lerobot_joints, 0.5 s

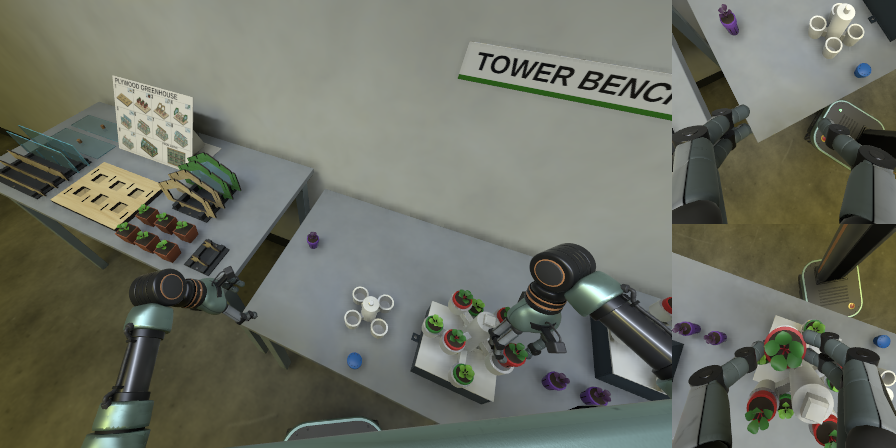R joints -20 54 116 59 -104 -62, 258 -398 981, -34 4 -94, 12 99 0, 39, tips 0 -28 145, 12 28 146, -12 28 147. L joints -5 13 103 38 -82 33, 451 199 928, 25 -43 -87, -87 -50 0, 76, tips 0 47 145, 12 -45 147, -12 -46 147. Torso joints 879. Base. Head -5 52. Camera 127 -8 1634, 61 -5 -79, -9 -100 0
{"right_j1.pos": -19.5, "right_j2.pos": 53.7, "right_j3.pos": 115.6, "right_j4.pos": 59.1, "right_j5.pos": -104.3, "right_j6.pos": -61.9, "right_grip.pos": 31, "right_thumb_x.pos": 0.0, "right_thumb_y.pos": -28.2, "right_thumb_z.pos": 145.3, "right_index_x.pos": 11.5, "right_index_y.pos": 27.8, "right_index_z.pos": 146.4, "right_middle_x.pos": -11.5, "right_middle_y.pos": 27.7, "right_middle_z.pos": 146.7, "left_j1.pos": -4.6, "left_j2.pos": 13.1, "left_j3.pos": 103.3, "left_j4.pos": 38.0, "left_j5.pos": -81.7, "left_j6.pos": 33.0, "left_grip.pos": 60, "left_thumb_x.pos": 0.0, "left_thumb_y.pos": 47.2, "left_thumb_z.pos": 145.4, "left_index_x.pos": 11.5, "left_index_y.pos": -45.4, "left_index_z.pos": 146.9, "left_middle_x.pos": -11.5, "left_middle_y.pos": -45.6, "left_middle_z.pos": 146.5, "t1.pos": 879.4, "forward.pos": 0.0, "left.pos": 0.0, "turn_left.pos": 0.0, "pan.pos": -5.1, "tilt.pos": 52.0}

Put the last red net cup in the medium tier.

{"right_j1.pos": -18.4, "right_j2.pos": 45.8, "right_j3.pos": 110.9, "right_j4.pos": 50.8, "right_j5.pos": -105.2, "right_j6.pos": -67.5, "right_grip.pos": 19, "right_thumb_x.pos": 0.0, "right_thumb_y.pos": -19.5, "right_thumb_z.pos": 142.9, "right_index_x.pos": 11.5, "right_index_y.pos": 20.2, "right_index_z.pos": 144.7, "right_middle_x.pos": -11.5, "right_middle_y.pos": 20.8, "right_middle_z.pos": 145.1, "left_j1.pos": -4.6, "left_j2.pos": 13.1, "left_j3.pos": 103.3, "left_j4.pos": 38.1, "left_j5.pos": -81.7, "left_j6.pos": 33.0, "left_grip.pos": 60, "left_thumb_x.pos": 0.0, "left_thumb_y.pos": 47.5, "left_thumb_z.pos": 145.4, "left_index_x.pos": 11.5, "left_index_y.pos": -45.8, "left_index_z.pos": 146.9, "left_middle_x.pos": -11.5, "left_middle_y.pos": -45.5, "left_middle_z.pos": 146.4, "t1.pos": 879.4, "forward.pos": 0.0, "left.pos": 0.0, "turn_left.pos": 0.0, "pan.pos": -5.1, "tilt.pos": 52.0}
